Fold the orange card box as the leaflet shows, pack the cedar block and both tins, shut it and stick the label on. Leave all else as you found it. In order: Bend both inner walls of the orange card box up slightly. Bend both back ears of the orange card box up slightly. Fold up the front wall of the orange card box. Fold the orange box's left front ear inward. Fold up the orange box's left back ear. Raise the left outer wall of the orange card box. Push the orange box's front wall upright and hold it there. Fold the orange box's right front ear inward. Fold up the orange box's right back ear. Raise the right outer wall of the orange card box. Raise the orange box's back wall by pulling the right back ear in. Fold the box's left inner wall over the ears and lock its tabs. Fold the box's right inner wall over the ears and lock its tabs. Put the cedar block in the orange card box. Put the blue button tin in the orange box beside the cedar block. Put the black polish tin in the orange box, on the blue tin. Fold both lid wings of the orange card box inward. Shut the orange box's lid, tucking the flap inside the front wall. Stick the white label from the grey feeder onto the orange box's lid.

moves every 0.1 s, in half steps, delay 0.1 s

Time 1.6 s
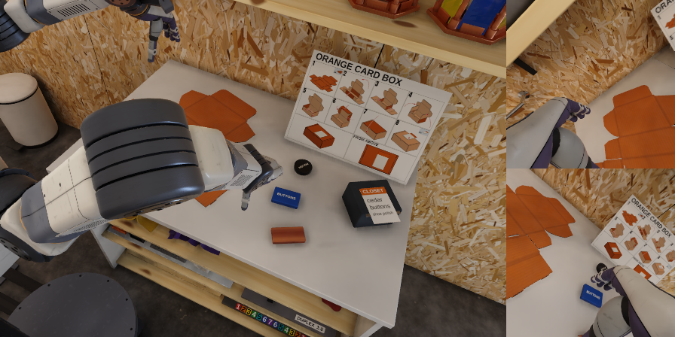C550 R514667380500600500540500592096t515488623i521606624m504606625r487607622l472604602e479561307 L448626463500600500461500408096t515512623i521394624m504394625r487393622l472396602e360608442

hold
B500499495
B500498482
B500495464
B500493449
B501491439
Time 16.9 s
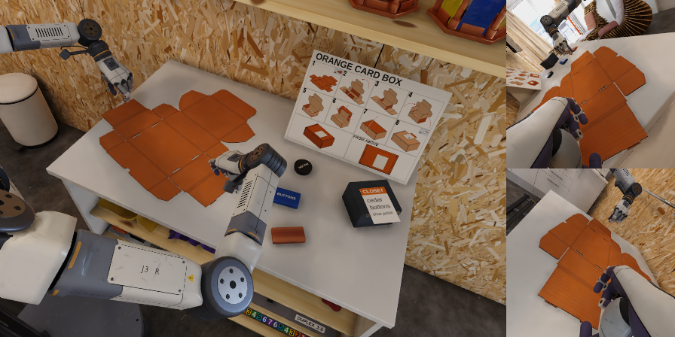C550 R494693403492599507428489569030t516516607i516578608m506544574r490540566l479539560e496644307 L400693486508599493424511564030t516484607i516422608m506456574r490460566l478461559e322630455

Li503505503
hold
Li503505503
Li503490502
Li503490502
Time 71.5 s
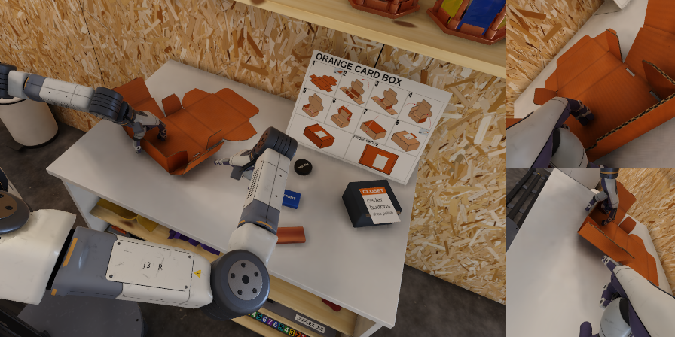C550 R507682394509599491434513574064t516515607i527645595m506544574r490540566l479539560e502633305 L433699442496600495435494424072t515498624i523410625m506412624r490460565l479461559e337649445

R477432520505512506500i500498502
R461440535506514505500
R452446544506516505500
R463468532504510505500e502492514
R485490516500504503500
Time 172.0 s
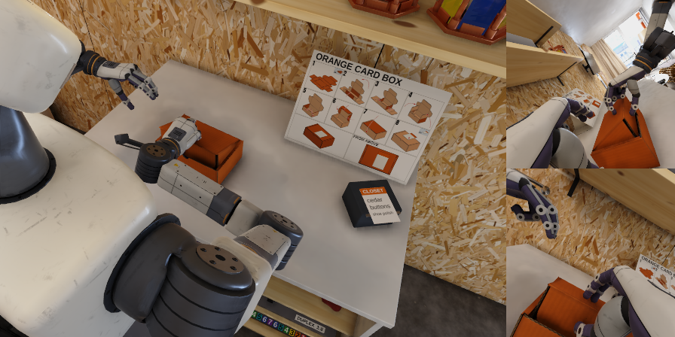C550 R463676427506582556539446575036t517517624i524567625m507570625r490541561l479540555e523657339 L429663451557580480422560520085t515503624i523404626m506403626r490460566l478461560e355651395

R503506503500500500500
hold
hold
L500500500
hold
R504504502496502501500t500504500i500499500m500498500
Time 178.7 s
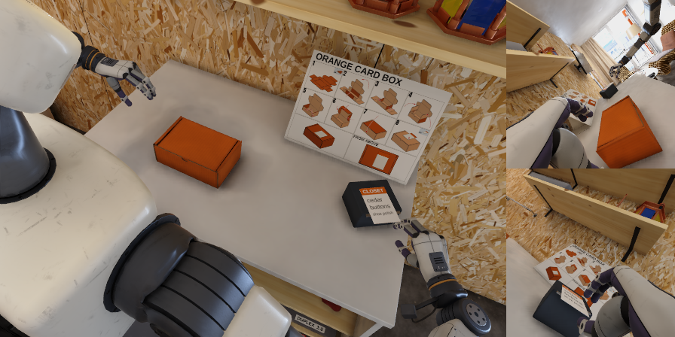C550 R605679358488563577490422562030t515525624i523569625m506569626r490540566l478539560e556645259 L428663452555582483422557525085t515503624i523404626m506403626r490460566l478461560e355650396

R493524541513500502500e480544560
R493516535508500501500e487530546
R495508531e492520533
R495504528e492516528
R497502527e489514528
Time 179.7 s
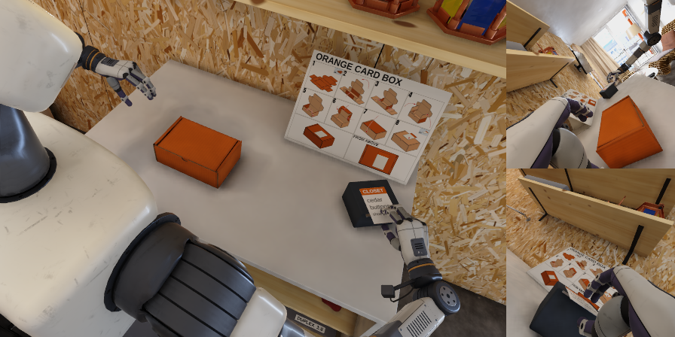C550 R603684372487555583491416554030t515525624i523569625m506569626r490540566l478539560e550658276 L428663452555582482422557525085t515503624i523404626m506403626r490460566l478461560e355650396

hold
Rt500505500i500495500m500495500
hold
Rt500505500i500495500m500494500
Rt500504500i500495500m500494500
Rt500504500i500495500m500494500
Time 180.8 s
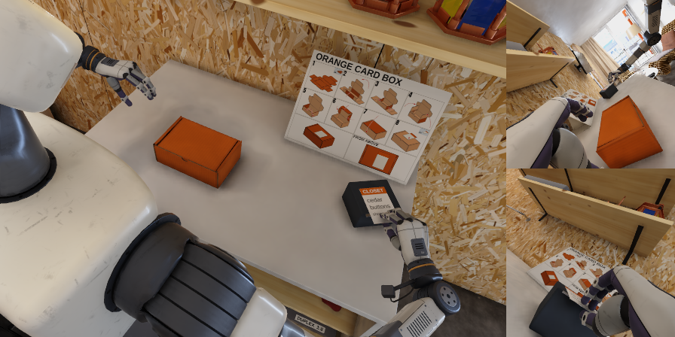C550 R603684372487554583491416554005t515536624i524556626m506555626r490540566l478539560e550658276 L428663452555582482422557525085t515503624i523404626m506403626r490460566l478461560e355650396

Rt500501499i500499499m500497498
Rt500505498i499498498m500495497r500500499l501500499
Rt501510497i499496498m500493497r500500497l501500497
Rt501511497
Ri499496499m499492497r500500497l501500497
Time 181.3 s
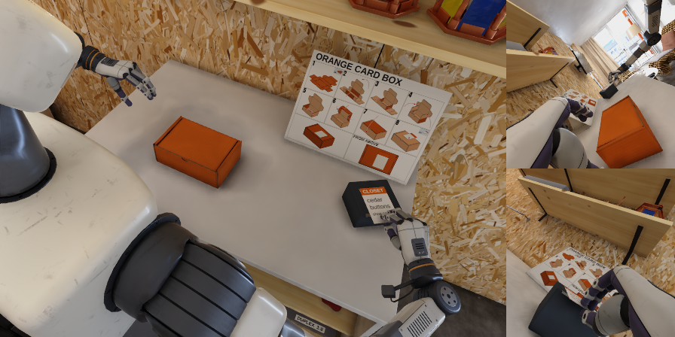C550 R603684372487554583491416554001t516538624i524553625m507555626r490540564l479539558e550658276 L428663452555582482422557525085t515503624i523404626m506403626r490460566l478461560e355650396

Rt500508497m499491496r500500497
Rr500500497l500500498
Rr500500497l500500498
Rr500500497l500500498
hold
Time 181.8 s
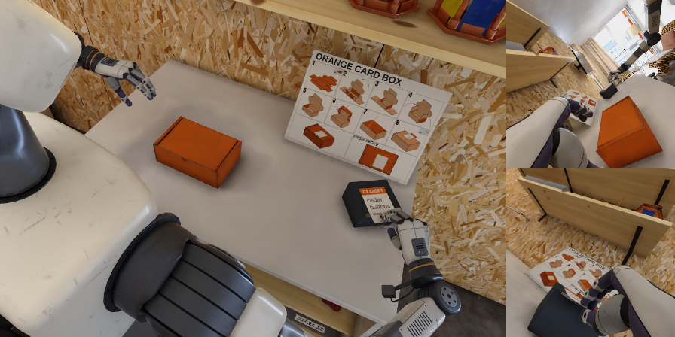C550 R603684372487554583491416553000t516539624i523553625m507554626r490540560l479539554e550658276 L428663452555582482422557525085t515503624i523404626m506403626r490460566l478461560e355650396

Rr500501498l500501498
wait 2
R499494498r499501499l500501499 Lt500488500i500510500m500511500
R499480498 Lt500487500
R499464498 Lt500488500i500510500m500511500
R500450497t501508497i500496498r500501499l500501499 Lt500489500i500510500m500512500
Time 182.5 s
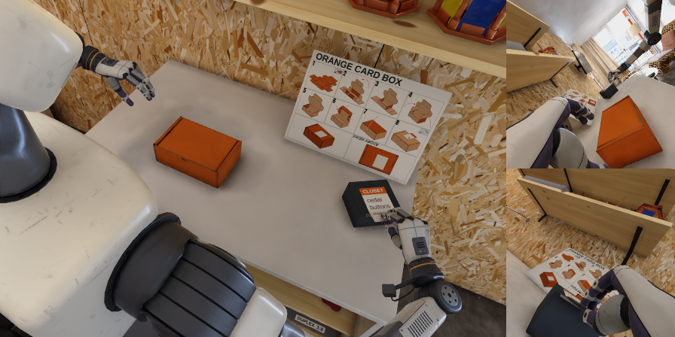C550 R602681373487554583491416554000t515540623i523552625m507552625r490541557l478541551e551657274 L428663452554582482422557524065t515492624i523413626m506413626r490460566l478461560e355650396

R500440494 Lt500489500i500510500m500512500
R502436496 Lt500490500i500510500m500507500
R494440500 Lt500498500i500505500m500506500
R485448505500502500500 Lt500498500i500505500
R459460514500506500500e479510473 Li500503499m500502499
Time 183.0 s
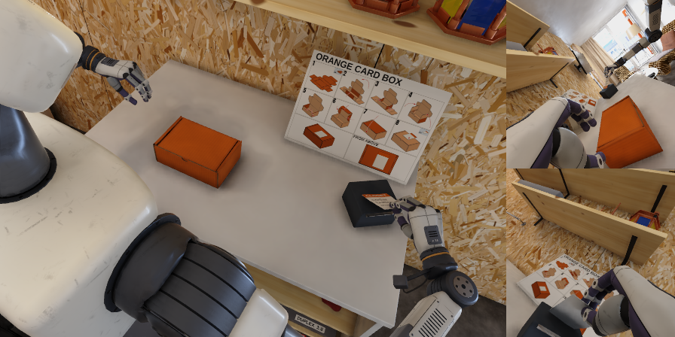C550 R602666372487555583491416554000t515540623i524552624m507551625r490542556l478542551e552654267 L428663452555582482422557525040t515481624i523426626m506427626r490460566l478461560e355650396

R430470523500508500500e466522466 L502500499501500502500t500493499i500505499m500504499r500500498l501499498
R404484533501512502500e456526461 L514502498505502512500t500499500i500501500m500501500r500500499l501500500
R391494539501514502500e455524463 L527504498508504522500t499500500i500499500m500499500r500500501
R386498540502516499500e457520468 L536506498511506528500t500501500m500498500r500500501l500500501
R386498540502516499500e468512475 L536508498511506528500
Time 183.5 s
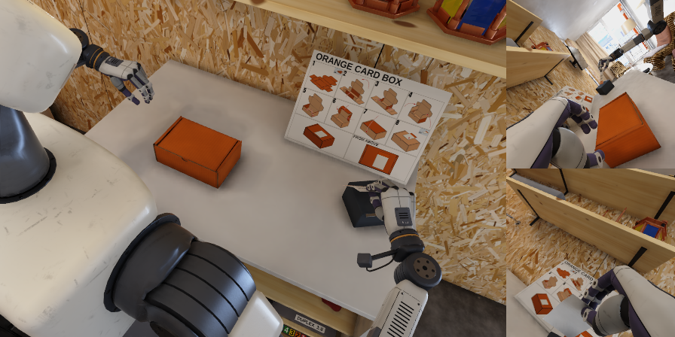C550 R583660379494555583496416555000t515540623i524552624m507551625r490542556l478542551e544659259 L431664452547587484418550527034t515478624i523429625m506429625r490460566l479461559e355648398

R385498541500516500500e484502482 L534506497511504528500
R385498544501514502500e508490491 L534506497511504528500
R386496546503514500500 L536506496511506528500
R390496544500514500500 L536508496511506528500
R389496543500516500500e546482547 L536510496511504528500
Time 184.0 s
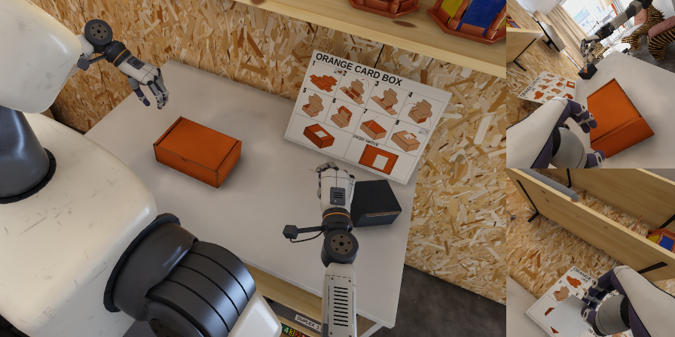C550 R553660390506554584504416554000t515540623i524552624m507551625r490542556l478542551e543657255 L439666451523597492410524536035t515478624i523428625m506428625r490460566l479461560e361645405

R392500543500516500500e508520564 L533508498509504526500
R389500546500514500500e473552576 L520504499506502516500
R389498549500514500500e451564584
R388498551500514500500t502508498m499496498r500501500e430570590
R390498553500514500500e411566590
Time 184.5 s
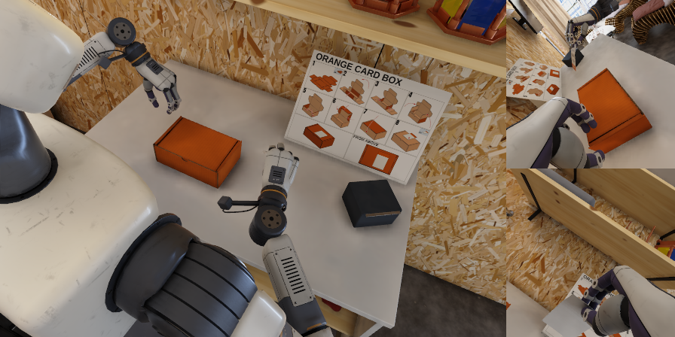C550 R521659403519554582512416553000t515540623i524552624m507551625r490542556l478542551e539667277 L445668451504600498408505539035t515478624i523428625m506428625r490460566l479461560e367642410

R391498554500514500500e400558589
R391498552500514500500e392546586
R391498552500514500500e386536582
R391498552500514500500
R390498553500514500500 L500500500
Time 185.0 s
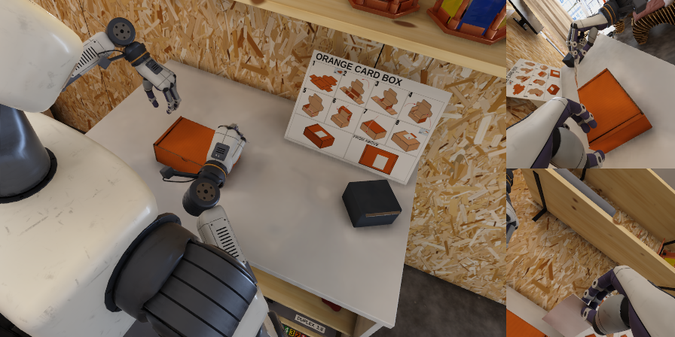C550 R492659417530554579519416551000t516540623i524552624m506551625r490543556l478542551e510679300 L445668451505600498408505539035t515478624i523428625m506428625r490460566l479461560e367642410

R397498549498514501500e405496577
R435498529e449492552
R479498510500502500500
hold
hold
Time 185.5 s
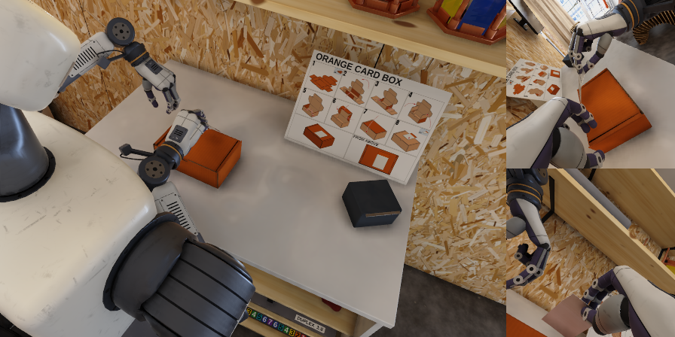C550 R474658426536555576523416549000t516540623i524552625m506551625r490543556l478542551e497678311 L445668451505600498408505539035t515478624i523428625m506428625r490460566l479461560e367642410

hold
hold
L500500500
R501502502
hold
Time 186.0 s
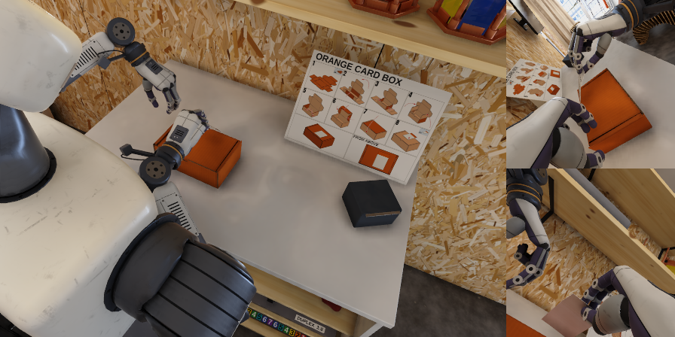C550 R475658425536555576523416549000t516540623i524552625m506551625r490543556l478542551e497678311 L445668451505600498408505539035t515478624i523428625m506428625r490460566l479461560e367642410

hold
hold
R500506500499500496500 L519500497500502500500
R501514502498498494500 L537500494
R503518503496498493500 L547500494
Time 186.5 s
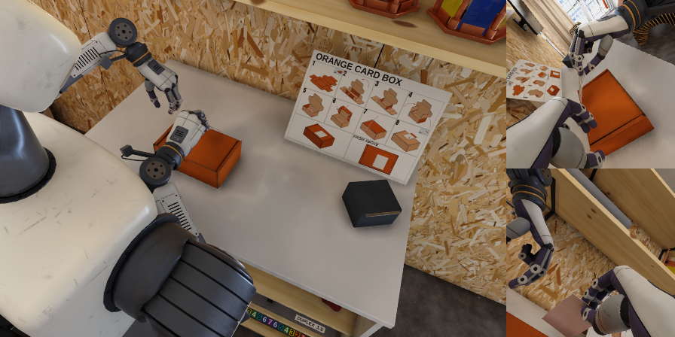C550 R475660426537554575521416550000t516540623i524552625m506551625r490543556l478542551e498678311 L449668450505600498408506540035t515478624i523428625m506428625r490460566l479461560e370643410

R503518503496498493500 L546500495
R500518503498498494500 L539500493
R499518498498498494500 L530500495
R498520494 L519500497
R495524488
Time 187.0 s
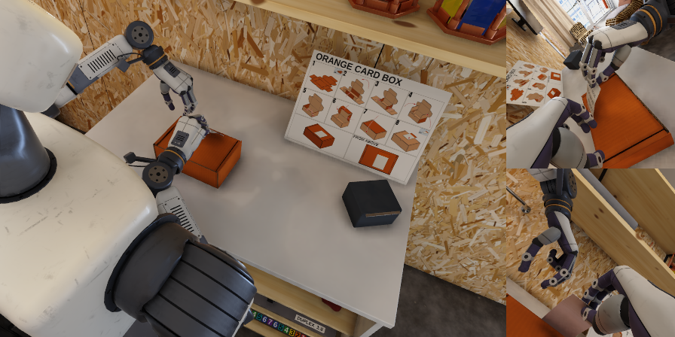C550 R475665426538554575516416552000t516540623i524552625m506551625r490543556l478542551e500678309 L458668449505600498408505540035t515478624i523428625m506428625r490460566l479461560e377644412

R491526484
R490526482 L502500499
R493524485 L516504494501500502500
R495518488 L532508488
R498516491 L548512482503500503500
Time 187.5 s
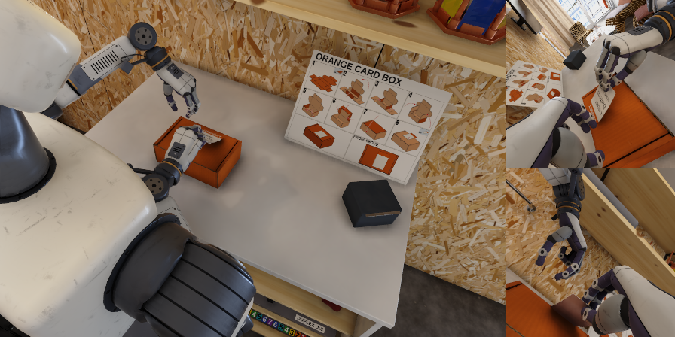C550 R473670422538554575516416552000t516540623i524552625m506551625r490543556l478542551e499679306 L461668448504600498408505540035t515478624i523428625m506428625r490460566l479461560e378644412

R498514494 L557514480501500504500
R497512497 L558514479501500504500
R497510497 L560514480501500504500
R499510496 L560514480503500503500
R499512496 L555516481503500503500
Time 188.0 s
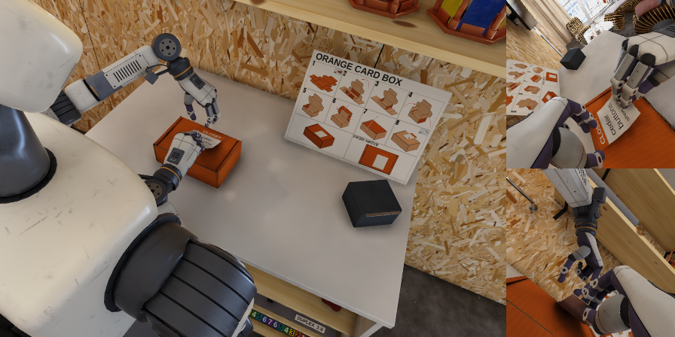C550 R472674421538554575516416552000t516540623i524552625m506551625r490543556l478542551e499680304 L475672443500600499408501540035t515478624i523428625m506428625r490460566l479461560e388646413

R498514494 L536522487503500503500
R498516494 L516530494
R497514497 L503532497
R497510500 L499528498
L500526500
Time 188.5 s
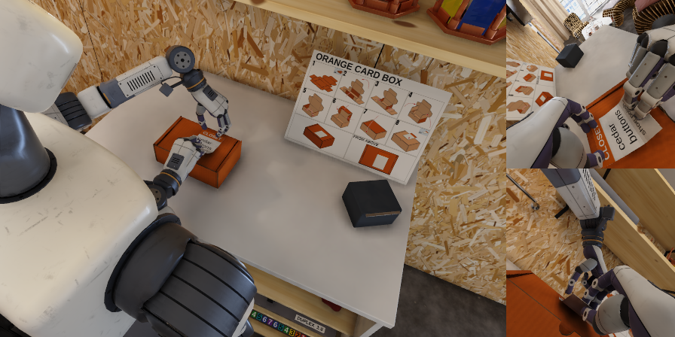C550 R472677419538554575516416552000t516540623i524552624m506551625r490543556l478542551e499680303 L482679440499600501408499540035t515478624i523428625m506428625r490460566l479461560e395648412

L500522500
Rt501508497i498495498m500497498 L500514500
hold
Li501499501
Lt500501501i501498501
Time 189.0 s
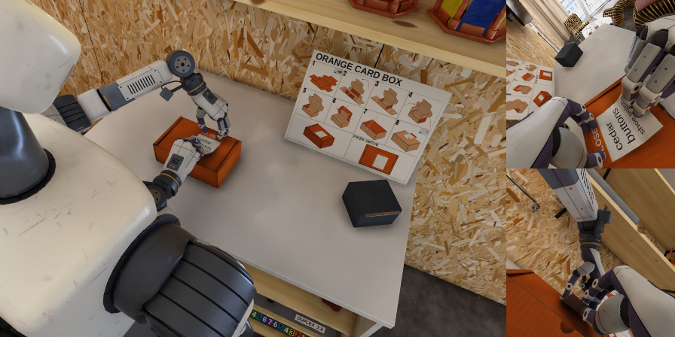C550 R472678419538554575516416552000t516541623i523553625m507552625r490543556l478542551e499680303 L482681440500600501408499540034t515478624i523429625m506428625r490460566l479461560e395649411

Rt501505498i499496499m499497499
R500500500t500502500i500499500m500499500
R500498500t500499500i500501500m500501500
R500498500t500497500i500503500m500503500 Lt499501500i500497501
R500498500t500495500i500506500m500505500
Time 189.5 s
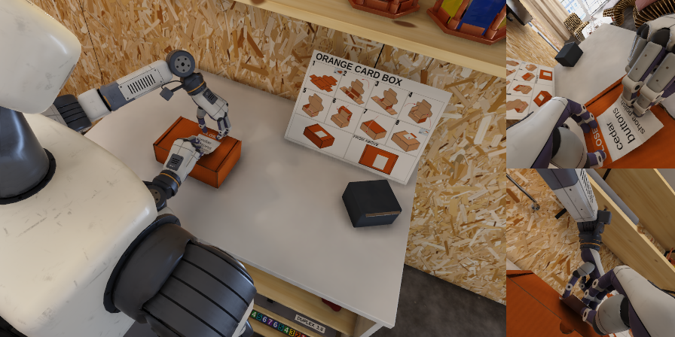C550 R472677419538554575516416552000t516539623i523554625m507553625r490543556l478542551e499680303 L482681440499600501408499540034t516478625i524429625m506428625r490460566l479461560e395649411

R500498500t500490500i500508500m500510500r500498503l500498504
R500496500t499490500i500507500m500509500r500498506l500499503
R499496498t499491500r500500505l501498506 Lt499502500i500496501
R497496497t498494500r500500503l501500503
R493496485r500500502l500500503
